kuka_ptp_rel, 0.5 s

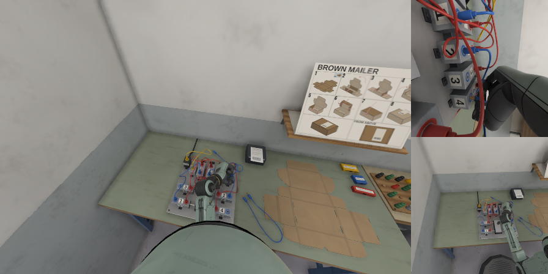R joints -8 -9 117 -44 -61 -9, 549 -95 75, 17 -73 -66, 98 13 12, 0, tips 22 40 129, 25 66 132, 8 54 78, -14 51 70. Torso joints 713. Base. Head 7 46. Camera 110 9 835, 69 8 -72, 11 -99 0

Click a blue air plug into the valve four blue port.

PTP_REL {A1 -1.63, A2 -0.04, A3 -0.19, A4 -1.18, A5 -0.92, A6 1.43}
SET_thumb({thumb_x 0.1, thumb_y 3.9, thumb_z -1.8})
SET_index({index_x 0.3, index_y -3.0, index_z -1.8})
SET_middle({middle_x 0.0, middle_y 0.0, middle_z -2.3})
SET_ring({ring_x 0.0, ring_y 1.0, ring_z -2.3})
